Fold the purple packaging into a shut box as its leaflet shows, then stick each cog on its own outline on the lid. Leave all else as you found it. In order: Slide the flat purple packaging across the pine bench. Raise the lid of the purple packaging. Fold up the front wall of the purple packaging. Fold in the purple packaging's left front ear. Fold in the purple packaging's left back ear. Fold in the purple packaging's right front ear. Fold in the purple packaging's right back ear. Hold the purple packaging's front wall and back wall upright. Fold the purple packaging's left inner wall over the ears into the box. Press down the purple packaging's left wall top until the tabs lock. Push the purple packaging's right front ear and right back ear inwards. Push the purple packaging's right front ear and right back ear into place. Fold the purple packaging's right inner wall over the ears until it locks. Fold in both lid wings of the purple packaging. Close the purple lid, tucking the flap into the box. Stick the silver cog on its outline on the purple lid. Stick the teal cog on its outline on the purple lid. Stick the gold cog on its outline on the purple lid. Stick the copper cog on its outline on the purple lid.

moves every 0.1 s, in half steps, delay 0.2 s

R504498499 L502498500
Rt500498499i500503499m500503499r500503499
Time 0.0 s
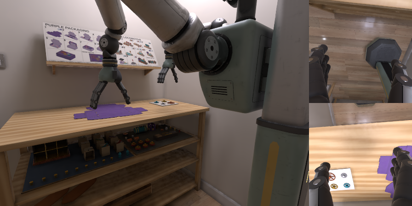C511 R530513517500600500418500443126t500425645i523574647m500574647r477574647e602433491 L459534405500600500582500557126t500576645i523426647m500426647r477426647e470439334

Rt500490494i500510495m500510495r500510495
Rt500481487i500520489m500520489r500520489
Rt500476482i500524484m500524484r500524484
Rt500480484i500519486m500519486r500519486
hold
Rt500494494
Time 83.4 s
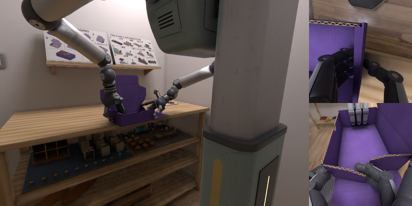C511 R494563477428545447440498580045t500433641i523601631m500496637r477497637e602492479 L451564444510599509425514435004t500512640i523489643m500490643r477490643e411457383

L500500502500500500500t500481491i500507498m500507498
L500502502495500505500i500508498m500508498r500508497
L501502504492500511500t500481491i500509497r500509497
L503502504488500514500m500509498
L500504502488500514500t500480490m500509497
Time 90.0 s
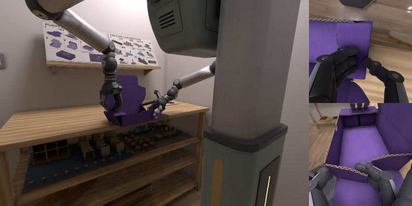C511 R494563476428545447439498579043t500435642i523602630m500496637r477499637e602492479 L448550442500600501424501435014t500516643i523484645m500485645r477485645e411448386

Rt500511504i500494505r500492500 Lm500498500
Lm500498501
Lm500499501
Lt500499500i500498502r500498502
hold
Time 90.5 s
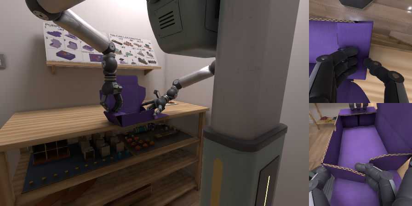C511 R494562477428545446439498579049t500430643i523599632m500496637r477495638e601492479 L448551442500600501424501435013t500516643i523485644m500485644r477486644e411448386

hold
Rt500494499i500503497r500503498 Lt500499499i500498501r500498501
Rt500493499i500503498r500507500 Li500499501m500499500
Ri500501500r500507500 Lr500499501
Rt500495499i500496504r500508502 Lt500498499
Rt500499500r500508506 Lm500500501
Rt500504502r500503504
hold
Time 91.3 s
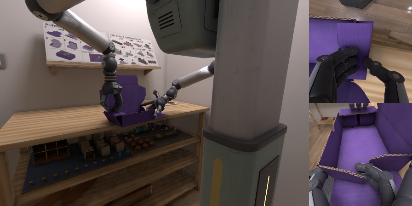C511 R493563476429545446439499579057t500421641i523603629m500496637r477496634e601493479 L448551442501600501424501435013t500516642i523485644m500486644r477486644e411448386

Lr500499501
Rt500507501i500501499r500499503 Lt500499500
Rt500512502r500496502 Li500499501r500499501
Rt500514502i500502499r500494501
Rt500516502r500494501 Lm500500501
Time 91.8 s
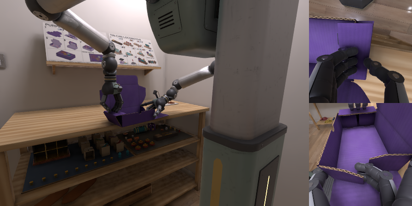C511 R493563477428545446439498580056t500423641i523602629m500496637r477495635e601493479 L448551442501600501424501435012t500516642i523486644m500486644r477486644e411448386

Rt500514503
Rt500511504i500501500r500495501 Li500500501
Lr500500501
Rt500495500i500499501r500502502 Li500500502
Rr500504502 Lt500499500
